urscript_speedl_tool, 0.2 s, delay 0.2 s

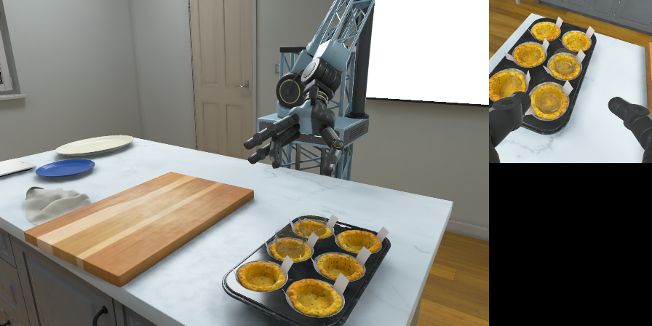R 128 250 777, -28 62 -73, -95 -5 31, 94, tips 0 -60 176, 30 125 157, 0 57 178, -30 125 157. Camera 428, 0 30 95, 100 1 0

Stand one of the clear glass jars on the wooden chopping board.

speedl(in_tool([0.002, -0.063, 0.092, -0.18, -0.34, 0.26]), a=5)
rq_move(98)
set_thumb([0.000, 0.000, 0.000])
set_index([0.000, 0.000, 0.000])
set_middle([0.000, 0.000, 0.000])
set_ring([0.000, 0.000, 0.000])
